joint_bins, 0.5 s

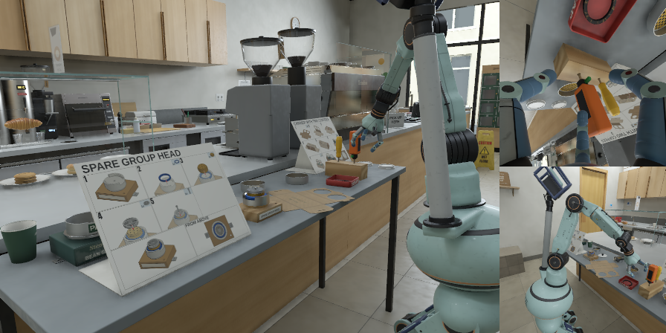R joints 38 5 118 38 25 -75, 423 -269 178, 49 -15 -86, 87 18 47, 79, tips 0 -48 146, 41 24 146, -41 23 146. Torso joints 244. Base. Camera -464 1161 400, 75 -64 -19, -65 -76 -3

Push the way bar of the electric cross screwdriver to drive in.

150 147 110 168 135 74 142 128 128 128 128 128 128 128 128 128 128 128 128 128
